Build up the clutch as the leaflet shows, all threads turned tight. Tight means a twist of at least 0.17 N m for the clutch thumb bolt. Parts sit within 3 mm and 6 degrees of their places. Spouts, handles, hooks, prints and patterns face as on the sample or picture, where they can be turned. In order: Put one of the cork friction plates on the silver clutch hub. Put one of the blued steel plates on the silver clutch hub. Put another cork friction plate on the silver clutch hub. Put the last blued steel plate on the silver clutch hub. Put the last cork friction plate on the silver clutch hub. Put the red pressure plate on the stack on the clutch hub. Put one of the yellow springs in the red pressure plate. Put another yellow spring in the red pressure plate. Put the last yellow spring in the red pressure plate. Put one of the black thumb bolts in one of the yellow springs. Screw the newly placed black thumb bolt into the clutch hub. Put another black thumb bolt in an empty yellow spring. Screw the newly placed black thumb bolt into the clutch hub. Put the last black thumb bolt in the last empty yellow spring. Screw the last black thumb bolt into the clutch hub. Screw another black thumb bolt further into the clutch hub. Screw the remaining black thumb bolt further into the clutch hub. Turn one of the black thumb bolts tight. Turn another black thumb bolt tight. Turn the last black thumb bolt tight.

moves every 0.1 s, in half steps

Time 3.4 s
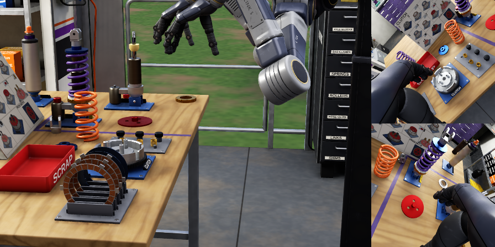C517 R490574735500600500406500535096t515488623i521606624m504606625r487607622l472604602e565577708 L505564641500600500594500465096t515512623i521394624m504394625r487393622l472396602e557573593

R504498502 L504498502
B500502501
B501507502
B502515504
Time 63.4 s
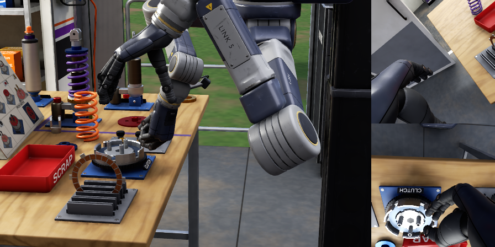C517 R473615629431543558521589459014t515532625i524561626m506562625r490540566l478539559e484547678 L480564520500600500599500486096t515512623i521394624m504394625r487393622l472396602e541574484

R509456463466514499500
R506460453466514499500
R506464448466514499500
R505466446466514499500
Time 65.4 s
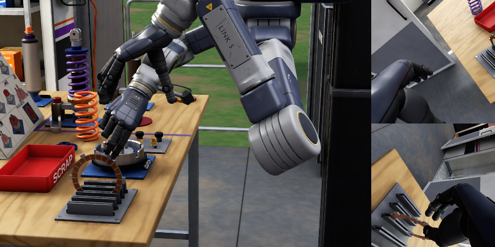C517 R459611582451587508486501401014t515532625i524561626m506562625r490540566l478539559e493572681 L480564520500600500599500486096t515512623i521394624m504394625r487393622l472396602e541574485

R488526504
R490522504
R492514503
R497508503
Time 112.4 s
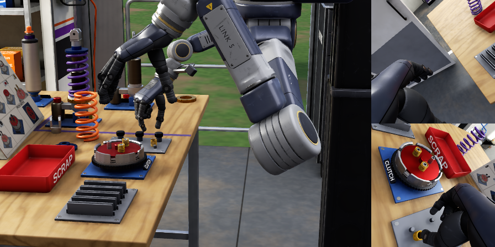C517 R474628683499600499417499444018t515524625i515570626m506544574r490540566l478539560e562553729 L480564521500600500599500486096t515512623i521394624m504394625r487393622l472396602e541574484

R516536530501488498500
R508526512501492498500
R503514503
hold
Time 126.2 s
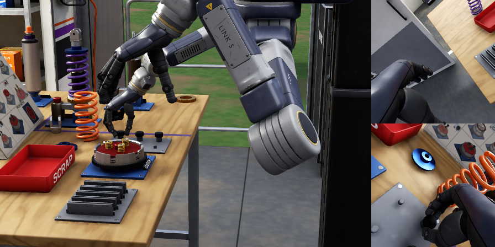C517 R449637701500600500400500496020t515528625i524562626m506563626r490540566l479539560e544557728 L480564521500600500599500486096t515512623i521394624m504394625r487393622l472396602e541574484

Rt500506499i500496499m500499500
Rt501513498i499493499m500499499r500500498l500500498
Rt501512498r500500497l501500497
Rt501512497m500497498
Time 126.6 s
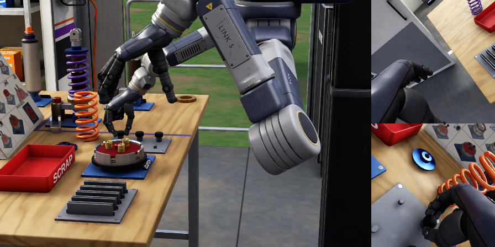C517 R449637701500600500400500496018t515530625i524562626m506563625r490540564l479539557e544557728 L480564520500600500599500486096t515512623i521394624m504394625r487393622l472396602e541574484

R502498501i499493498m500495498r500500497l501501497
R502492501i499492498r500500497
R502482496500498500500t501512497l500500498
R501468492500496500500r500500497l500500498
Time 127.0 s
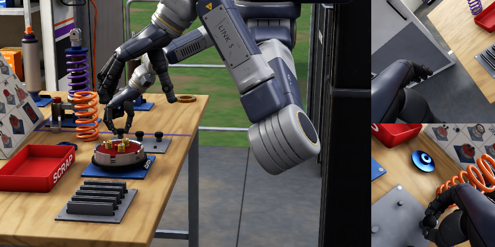C517 R449635700500600500400500495017t515530625i524562626m507563625r490540561l479540555e544556728 L480564521500600500599500486096t515512623i521394624m504394625r487393622l472396602e541574484

R503454482500494500500l500500498
R504440469500492500500i498492497r500501497l500501498e498464506
R505438452500492500500t502513496l500501498e488460504
R507446431500494500500
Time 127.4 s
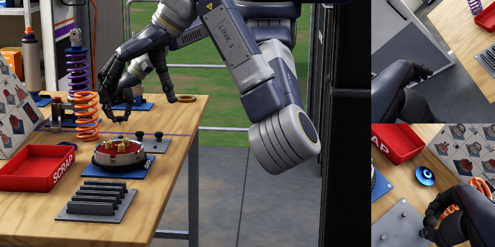C517 R450622692500600500401500489017t515530625i524561626m507563625r490541558l479541552e543549729 L480564521500600500599500486096t515512623i521394624m504394625r487393622l472396602e541574484

R511460416500494500500t502514496r499501499
R513474406500492500500i499491497m499495498l500501499
R515486400500492500500t502514496r500501499e460514488
R516490398498494499500t502515496m499494498r500501499e454516485
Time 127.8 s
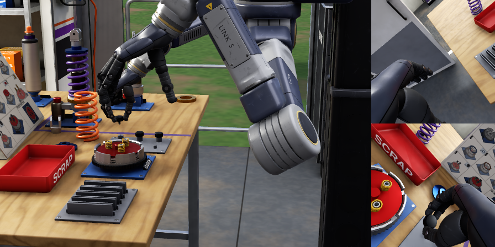C517 R452617671500600501401500484017t515530624i524561626m506563625r490542557l478542551e537549728 L480564520500600500599500486096t515512623i521394624m504394625r487393622l472396602e541574484

R518492399498494499500i498491497e447518481
R517494401500494500500r500501499e443520476
R514498408500494500500e442522472
R512504418500494500500e447522472
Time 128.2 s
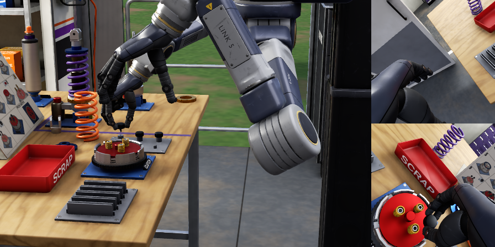C517 R455617650500600500402500480017t515530624i524561626m506562625r490543556l478542551e525553723 L480564520500600500599500486096t515512623i521394624m504394625r487393622l472396602e541574484

R512510434
R509512452
R505512467
R504508480
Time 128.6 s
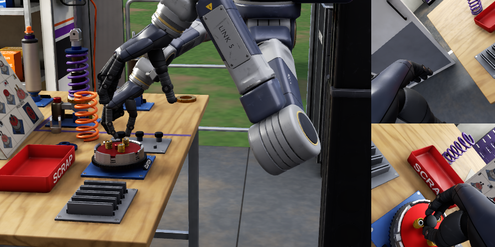C517 R457619640501600500402501479017t515530624i524561626m505562625r490543556l478542551e517559717 L480564520500600500599500486096t515512623i521394624m504394625r487393622l472396602e541574484

R504504491
hold
R502500501
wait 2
R502500501
R502502501
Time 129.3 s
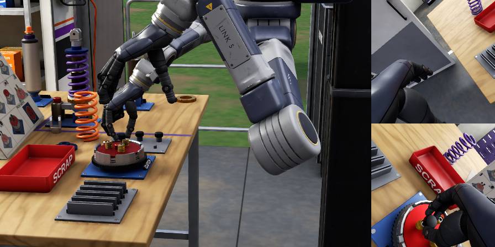C517 R457620639501600500402501479017t515530624i524561626m505562625r490543556l478542551e516560716 L480564520500600500599500486096t515512623i521394624m504394625r487393622l472396602e541574484

R503504499
R503506499
R502508501i498490497
R502508501
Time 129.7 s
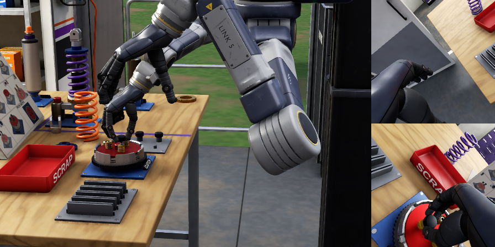C517 R457621639501600500402501479017t515530624i524561626m505562625r490543556l478542551e516561716 L480564520500600500599500486096t515512623i521394624m504394625r487393622l472396602e541574484

R502508501
R502506501
hold
R500500500
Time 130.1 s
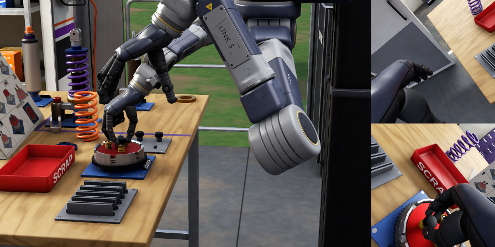C517 R457623639500600500402501479017t515529625i523561626m505562625r490543556l478542551e517562716 L480564520500600500599500486096t515512623i521394624m504394625r487393622l472396602e541574484

hold
hold
R503500503499508502500t501512497i499493498m501497499
R503500503499516502500t500504499i500498499m500499499e498510495
R503500503500526500500t500499500i499500500m499500500
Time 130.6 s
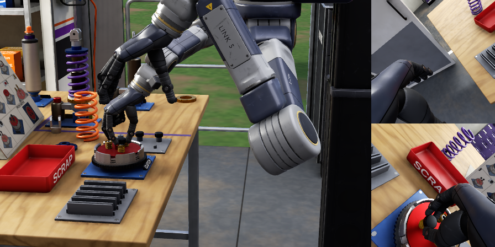C517 R457623639500600500401500487018t515529625i524561626m506563625r490543556l478542551e516563715 L480564520500600500599500486096t515512623i521394624m504394625r487393622l472396602e541574484

R503500503500538500500i499500500m499499500
R502500501500566500500m500499500e464544451
R502500501502594501500t500501500
R502500501502608501500e440556404
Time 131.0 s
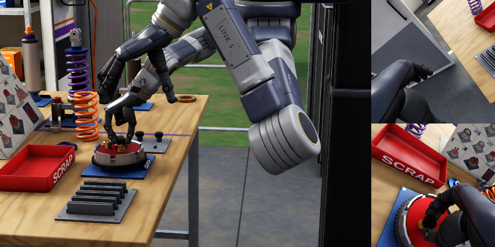C517 R457623639500600499409500542020t514527625i523563626m505563626r490543556l478542551e509572705 L480564520500600500599500486096t515512623i521394624m504394625r487393622l472396602e541574484

R503500499500608500500i500497499
R503498499500602500500t501503499e456534406
R504500500500594500500i500497499m500498499e436466430
R503500499502596501500e418404447
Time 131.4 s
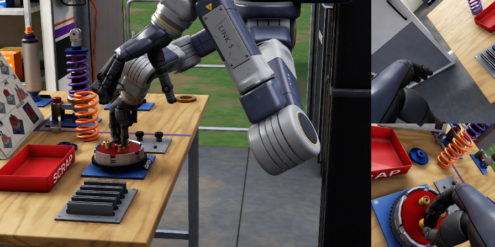C517 R457623639500600499463500593020t515529624i524563626m505564626r490543556l478542551e498576687 L480564520500600500599500486096t515512623i521394624m504394625r487393622l472396602e541574484

R502498501502604501500t501503499m501498499r500498507l501498506e427396446
R502496501500594500500t500502500i500498500m500499500r500499502l500500503e455428456
R502496501498572499500t500500501i500501500m500501500r500501499l500501499e476458469
R502498501498530499500t500498500i500502500m499501500r500500497l500500497e486466486
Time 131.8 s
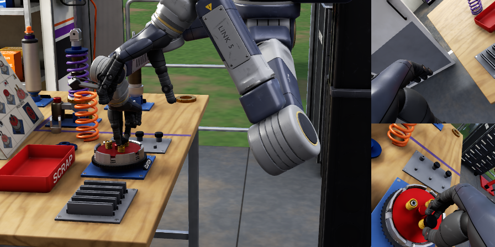C517 R457623639500600500524500597020t514528625i524563626m506565626r490542557l478542553e487559678 L480564520500600500599500486096t515512623i521394624m504394625r487393622l472396602e541574485

R504500502498482499500t500496500i500503500m500503500r500500498l500500498
R504498502500440500500t500495500i500504500m500504500r500500499l500500499e499468519
R501498503500408500500t500497500i500504500m500504500
R501500503500394500500i500505500r500500502l500500501e511456548
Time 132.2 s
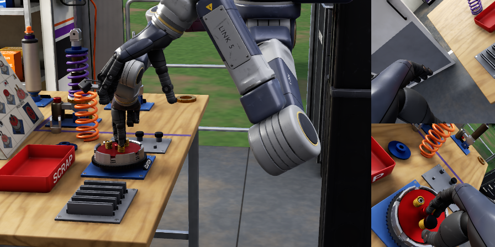C517 R457623639500600500473500596029t514524625i524568626m506569626r490542556l478542551e486552682 L480564520500600500599500486096t515512623i521394624m504394625r487393622l472396602e541574485

R504500502500392500500i500503500m500501500r500497503l501498503
R503498503500392500500i500501500r500499506l501498506e526448563
R503498503500390500500r500499504l500499504
R504500502500390500500r500500503l500500502e547442575
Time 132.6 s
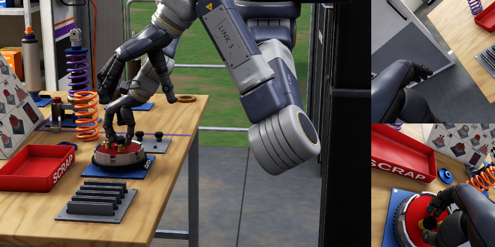C517 R457623639500600500410500544030t514524625i524570626m506569626r490540562l478540556e492541696 L480564520500600500599500486096t515512623i521394624m504394625r487393622l472396602e541574484

R504500502499392497500t501502500i500496500m501498500r500500505l501499503
R503498503500406500500t501506500i500494500m501494500l501499503e551448555
R501498503499428502500
R500498500498472499500t501509498i499494498m500495498r499500500
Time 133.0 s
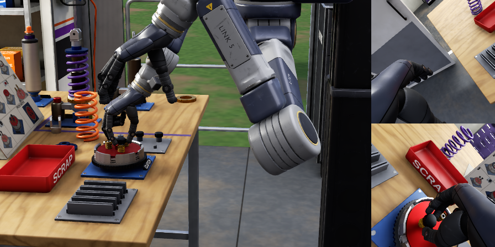C517 R457623639500600501401500483021t515529625i524565626m507564626r490540566l479539559e502530707 L480564520500600500599500486096t515512623i521394624m504394625r487393622l472396602e541574485

R500498500498520499500t501517495i498490497m499493497r500500497l500501498
R500500500497562501500t500501500i500498499m500499500r499500500l500501500e471538475
R498498499499592502500i500498499r500500501l500500501
R498498499500608500500t502506499i499496499m500498499r500500501l501500500e445562430
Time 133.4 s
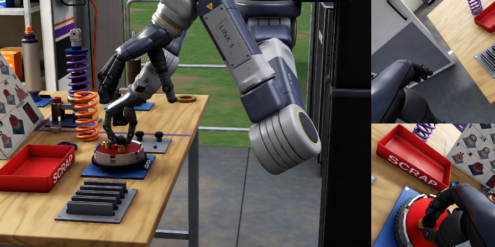C517 R457623639500600499406500534020t514528625i524563625m506563626r490540566l479539559e497537702 L480564520500600500599500486096t515512623i521394624m504394625r487393622l472396602e541574485

R501500498500612500500t503513497i499495499m500495498r500500497l500500497e448556422
R501498498502612501500t503510497i499497499m500497498l501500497
R500498500502610501500t503507498m500498499r500500497e469554429
R500498500502610501500t503505499i500499500m500499500r500500497l501501498e476540436
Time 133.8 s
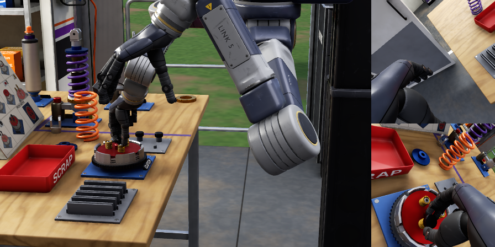C517 R457623639500600500462500592018t514530624i523563625m506563625r490540563l479539556e488549687 L480564520500600500599500486096t515512623i521394624m504394625r487393622l472396602e541573484

R502498501502612501500t503504499l500500498e476508436
R502498501500598500500t501502500i500499500m500499500r500500499l500500499e479484446
R499498502499574502500t499500500i500499500m500500499r500500502l500499501e488488467
R499498502500530500500t499498500i500501499m500501499r500500502
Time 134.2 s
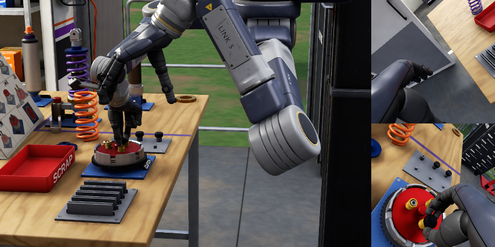C517 R457623639500600500524500597020t513529625i524563626m506564625r490540562l479539556e484549676 L480564520500600500599500486096t515512623i521394624m504394625r487393622l472396602e541574485

R502498501500482500500t500497500i500503500m500502500
R502498501500440500500t500496500i500504500m500503500
R502498501500408500500m500503500e505462526
R504500502500394500500t500498500r500500501l500500501
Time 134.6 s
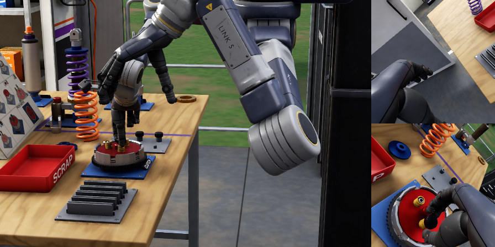C517 R457623639500600500472500596027t513525625i524567625m506568625r490540563l479539556e485545679 L480564520500600500599500486096t515512623i521394624m504394625r487393622l472396602e541574484

R503500503500392500500t501499500i500501500r500500502l500500502e518452551
R503498503500392500500
R503498503500392500500t501500500i500501500r500500502l500500502e535448566
R504500502500392500500t501500500e544446568
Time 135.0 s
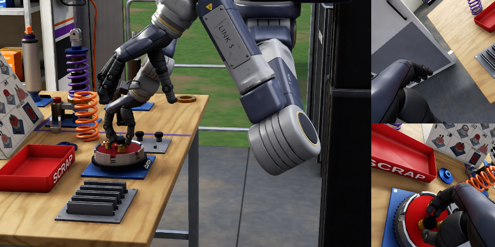C517 R457623639500600500410500544029t514525624i524568625m506568625r490540565l478539558e490534692 L480564520500600500599500486096t515512623i521394624m504394625r487393622l472396602e541574485

R504500502500392500500t501502500i500499500e551446566
R503500503498406499500t501506500i500495500m500496500r500500501l501500501
R501498503498428499500
R499498502500470500500t500504500m500496500
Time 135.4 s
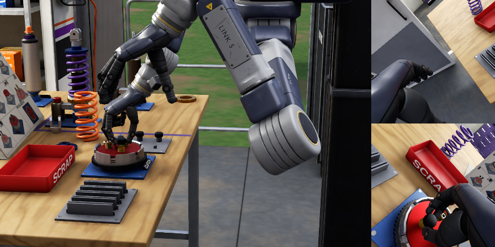C517 R457623639500600500401500483021t515529625i524565626m506565625r490540566l479539559e500524704 L480564520500600500599500486096t515512623i521394624m504394625r487393622l472396602e541574485

R499498502500520500500t500504499i499498499m500499500e490506492
R498498499497562501500t501511496i499494498m500496498r500500498l500500498e471532471
R499500497499592502500t502517494i498492497m500494497r500500497e452548448
R498498499499608502500t502515495i499493498m500495498l501500497
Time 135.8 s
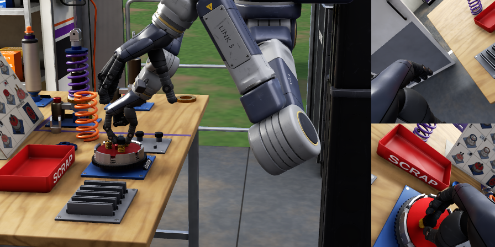C517 R457623639500600500406500534017t514531624i523563625m507563624r490540564l479539558e495530698 L480564520500600500599500486096t515512623i521394624m504394625r487393622l472396602e541574484

R498498499500612500500t503517495i499493498m499495498r500500497e453558431
R498498499500612500500t504519494i499492498m499494498r500500497l501501497e460550429
R500496500502612501500t505520494i499491498m499493498r500500497
R499498502502612501500t505519494r500500497l500500498e479548446
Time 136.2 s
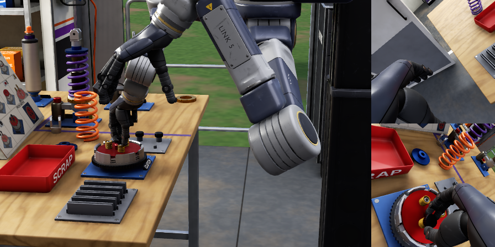C517 R457624639500600500462500593016t513531624i524563625m506563624r490540561l479540555e486542684 L480564520500600500599500486096t515512623i521394624m504394625r487393622l472396602e541574485

R499498502500610500500t505516495i499492498m500494498l500500498
R499498502500596500500t502508498i499497499m500497499r500500499l500500499e490528461
R499498502502574501500t500499500i499500500m500500499r500500501l500500501
R499498502502532501500t500498500i500502500m500502500
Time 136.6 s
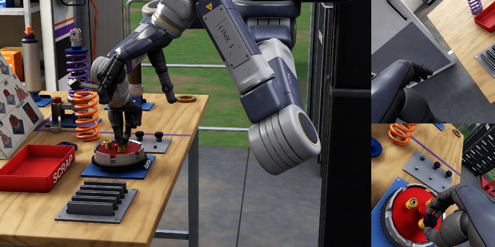C517 R457623639500600501523499597019t513530624i524563625m506564625r491540560l479540554e484549676 L480564520500600500599500486096t515512623i521394624m504394625r487393622l472396602e541574485

R501498503500484500500t500497500i500503500m500503500e499490502
R502498501497440501500t501497500i500504500m500503500
R502498501500410500500t500498500e505460526
R503500503500396500500
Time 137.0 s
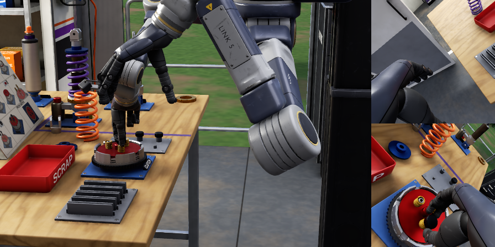C517 R457623639500600500473500596025t513527624i524567625m506567624r491540561l479540555e485544679 L480564520500600500599500486096t515512623i521394624m504394625r487393622l472396602e541574485

R503500503500392500500t501499500m500501500r500500502l500500502e518450551
R504498502500392500500i500501500l500500503
R504498502500392500500t501499501m501501501l500500503e534448564
R503500503500392500500r500500502
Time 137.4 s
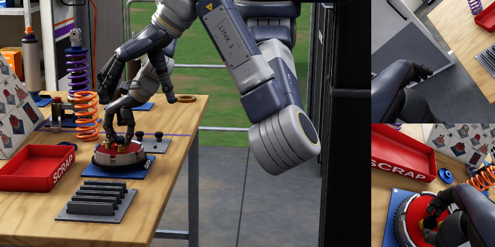C517 R457623639500600500410500544028t514526624i524568625m506568625r491540563l479539558e490533691 L480564520500600500599500486096t515512623i521394624m504394625r487393622l472396602e541574485

R503500503500392500500t501501500i500499500r499501503l500500502e552446569
R504498502500406500500t501505500i500495500m500495500
R501498503500428500500t502510498i500495499m500496499
R499498502498456499500t501504500i500496500m500496500r500500501
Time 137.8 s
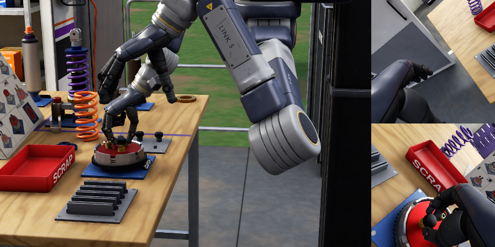C517 R457623639500600501402500482020t515530624i524565625m506565625r490540565l478539559e500524703 L480564520500600500599500486096t515512623i521394624m504394625r487393622l472396602e541574485

R499498502498482499500t501507498i499496499m500497499
Rt501515496i499492498m500493498r500500497l501500498
Rt501521493i499490497m499492496
Rt501517494i499492497m499494497l501500497
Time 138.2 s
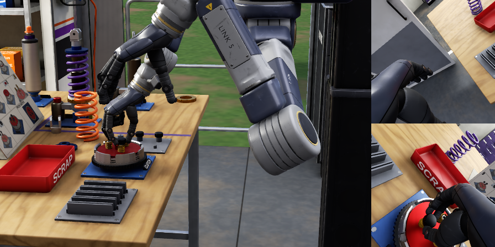C517 R457623639500600500402500478017t515531624i524564625m506563625r490540563l479540558e501522704 L480564520500600500599500486096t515512623i521394624m504394625r487393622l472396602e541574485

R500498500499516502500t501515495i499492498r500500497e492506492
R500498500499538502500t500513496i499493498m500495498l501500498
R500498500500566500500r500500497l500500498e467534469
R498498499500592500500t501513496r500500497l500500498e452544448
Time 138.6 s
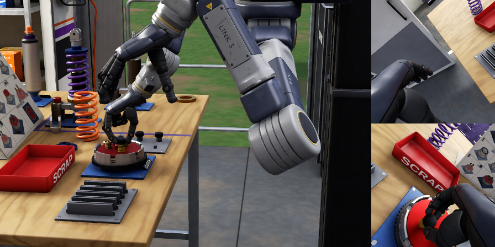C517 R457623639500600499401500514017t514531624i524563625m506563624r490540560l479540555e497527701 L480564520500600500599500486096t515512623i521394624m504394625r487393622l472396602e541574484

R498498499500606500500m500496499l500500498e448550433
R500498500502612501500t503512497i498495499m500497499r500501497l500501498
R500498500502612501500t504512497l500501498e461554432
R500498500500612500500t504511497i499496499m500497499
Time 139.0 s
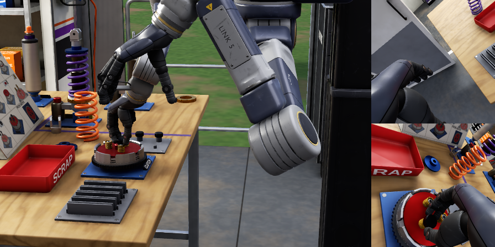C517 R457624639500600499444500583018t512530624i523563625m506563624r490541557l478541552e488538687 L480564520500600500599500486096t515512623i521394624m504394625r487393622l472396602e541574485

R500498500500612500500r500501499l500501498e478546443
R500498500502610501500t504510498i499497499m500498500
R500498500502596501500t502505500i499498500m500499500l500501500e490536461
R502498501500574500500t500499500i499500500m500500499r500499500l500499501e494512474
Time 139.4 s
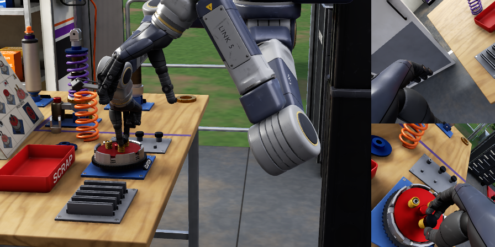C517 R457623639500600500516500599019t512530624i523564626m506564625r490541557l478542551e484548677 L480564520500600500599500486096t515512623i521394624m504394625r487393622l472396602e541574484

R501498503500532500500t500498500i500501500m500501500l500499501e495490485
R502500501500482500500t500497500i500503500m500502500
R502498501500440500500t500496500i500504500m500503500e501470513
R502498501500410500500
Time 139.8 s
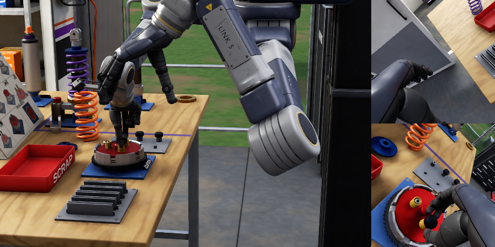C517 R456624639500600500493500600025t512526624i523567626m506566625r490540557l478540552e484544677 L480564520500600500599500486096t515512623i521394624m504394625r487393622l472396602e541574484

R504498502500394500500t501498500i500502500r500500501l501500501
R504498502500392500500t502499500m500501500r500499503l501498503
R503500503500392500500t502500500r500500505l501499505e526454558
R503500503500392500500t502500500i500501500m501501501r500500504
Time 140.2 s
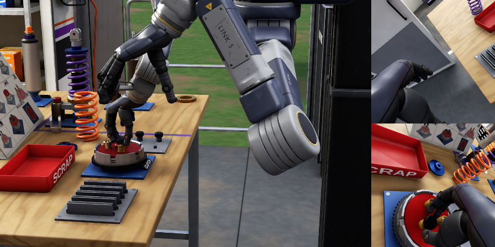C517 R457623639500600500421500562028t514525624i523568626m506568625r490540561l479539556e488535687 L480564520500600501599500486096t515512623i521394624m504394625r487393622l472396602e540573484

R504500502500392500500r500500503l501500503e543450569
R504500502498392499500t501502500i500498500r500500505l500500503e551446566
R501498503498406499500t501506500i500494500m500495500l500500503
R501498503500428500500
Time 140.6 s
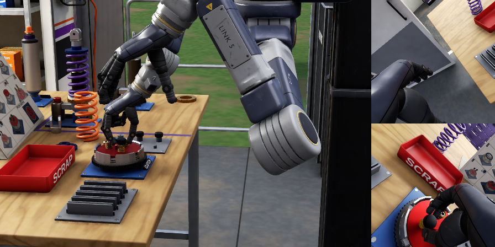C517 R457623639500600500400500492023t515528624i523565626m506566626r490540566l479539559e498524701 L480564520500600500599500486096t515512623i521394624m504394625r487393622l472396602e541574485

R501498503500470500500t501508498i500496499m500495498r500501500l501500500
R499498502499520502500t501516495i499492497m499492497r500500497l501500497e492508492
R500500500497562501500t501517495i499491497m499492497
R498498499497592501500r500500497e456546454
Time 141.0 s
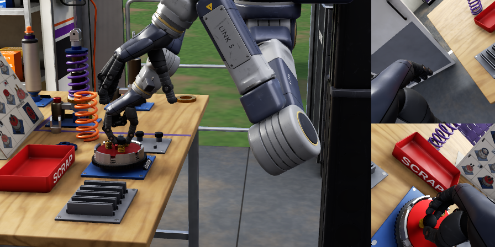C517 R457624639500600499401500514017t514531624i524563625m506562625r491540563l479539557e497526701 L480564520500600500599500486096t515512623i521394624m504394625r487393622l472396602e541574484

R498498499500608500500t502517495r500500497l500500497e446550430
R500498500502612501500t503515495i499494498m500495498
R500498500502612501500t503513496i499495498m500496498r500500497e461554432
R499498502500612500500t503511497i499496499m501497499r500500497l501501498
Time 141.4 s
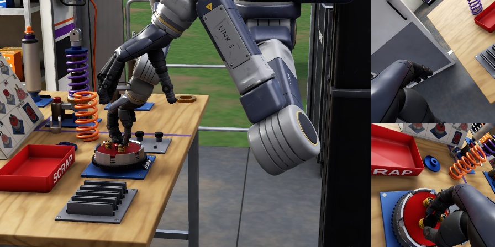C517 R457624639500600500443500583017t514530624i524563625m506563625r491540560l479539554e487538687 L480564520500600500599500486096t515512623i521394624m504394625r487393622l472396602e541574484

R499498502499612502500t503509498i499497499l501501498e479548446
R499498502502612501500m500497499l500500498
R500498500500598500500t501504499i500498499m500499499l500499500e490534461
R500498500500574500500t500500499i501500500m499500500r500500501l500499501e492508471
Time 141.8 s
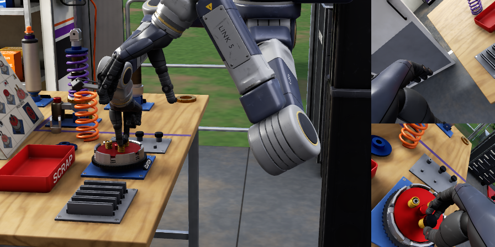C517 R457624639500600500516500599018t514530624i524563625m506564625r491540558l479539553e484547677 L480564520500600500599500486096t515512623i521394624m504394625r487393622l472396602e541574484

R501498503500532500500t500498500i500501500m500501500e494488482
R502498501500482500500t501497500i500503500m500502500
R502498501500440500500t501497500i499504500m500503500e501472509
R501500503500410500500i500503500
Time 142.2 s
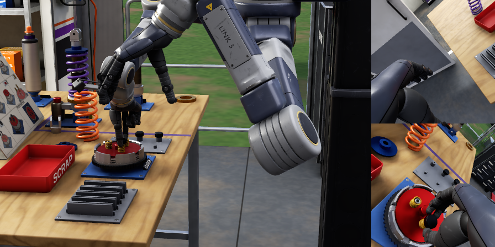C517 R457624639500600500493500600025t514527624i524567625m506566625r491540559l479539554e484543676 L480564520500600500599500486096t515512623i521394624m504394625r487393622l472396602e541574485

R503498503500396500500t500498500i500501500m500502500r500500501l500500501
R504498502500392500500i500501500r500500502l500500502
R504500502500392500500t501499500m500501500l500499502
R503500503500392500500m500501500r499500502l500500502e534450564
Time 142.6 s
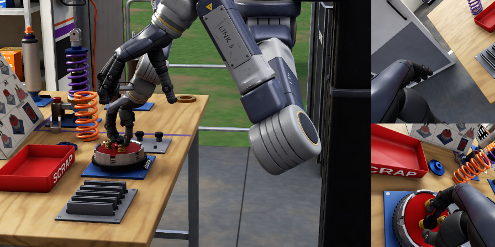C517 R457624639500600500422500562027t514525624i524568625m506568625r491540561l479538556e488535687 L480564520500600500599500486096t515512623i521394624m504394625r487393622l472396602e541574485

R503498503500392500500i500501500r499500502l500500502
R502498501500392500500m501500500r499500505l500501504e550448564
R502500501498406499500t500503500i500496500m501495500
R503498503498428499500i500496500
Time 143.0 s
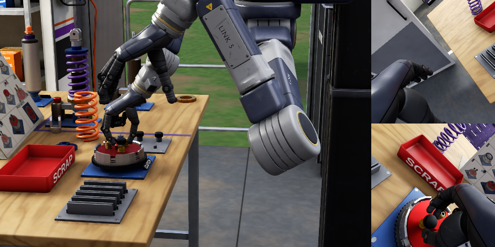C517 R457624639500600500400500492025t515526624i524567625m507566625r490540566l478539559e498524700 L480564520500600500599500486096t515512623i521394624m504394625r487393622l472396602e541574484

R501498503500470500500m500496500e522504531
R499498502500520500500t500503501i500497501m499500500
R500500500497562501500i500501500
R501500498497592501500t501504499i500498499m500497499r500500499e456554454
